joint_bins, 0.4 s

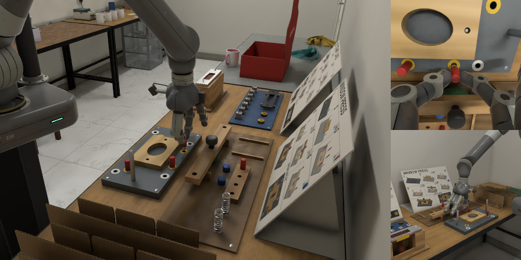R joints -25 28 26 116 -25 43 -62, 383 365 879, -2 7 -100, -32 94 7, 11, tips 0 -19 175, 30 106 172, 0 15 178, -30 99 175. Torso joints 720. Base. Camera 960 -312 1364, -55 69 -46, 78 63 2

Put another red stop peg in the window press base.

126 131 126 126 125 130 130 0 128 128 128 128 128 128 128 128 128 128 128 128 128 128 128 128
